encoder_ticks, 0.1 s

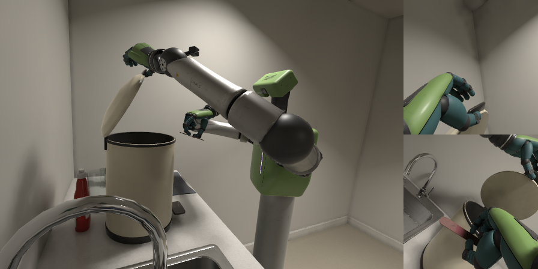R joints 93 14 -61 122 52 -91 63, 421 105 353, 32 22 -92, 74 56 38, 5, tips 18 32 107, 18 59 108, 6 44 67, -10 41 59, -22 41 54. L joints 119 55 -86 92 127 -19 11, 599 135 590, 37 -83 -43, -61 13 -78, 34, tips 15 -22 124, 21 -71 125, 4 -71 125, -12 -72 122, -27 -74 109. Camera 416 863 496, -5 -98 -17, -100 4 7
3110,2206,1351,3439,2645,1012,2765,5,18,32,107,18,59,108,6,44,67,-10,41,59,-22,41,54,3397,2671,1064,3091,3498,1829,2170,34,15,-22,124,21,-71,125,4,-71,125,-12,-72,122,-27,-74,109

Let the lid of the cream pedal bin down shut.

3119,2229,1369,3386,2619,1045,2727,0,18,34,105,18,55,106,6,44,67,-10,41,59,-21,41,53,3396,2670,1065,3090,3498,1828,2169,33,15,-23,124,21,-71,126,4,-71,125,-12,-72,122,-27,-74,109
